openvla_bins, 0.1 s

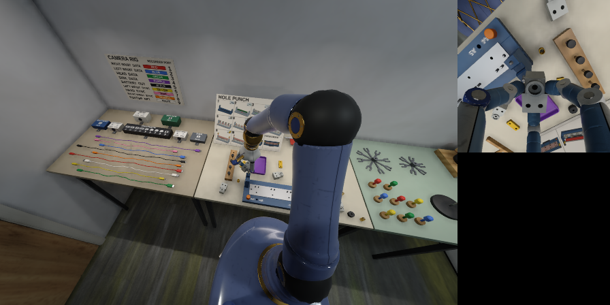R 90 62 770, 0 61 79, -22 -77 59, 34, tips 0 -22 147, 21 12 146, -25 15 147. Base. Camera 790, 0 -62 -79

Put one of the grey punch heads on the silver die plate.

139 139 122 128 109 105 34 128 128 128 128 128 128 128 128 128 128 128 128
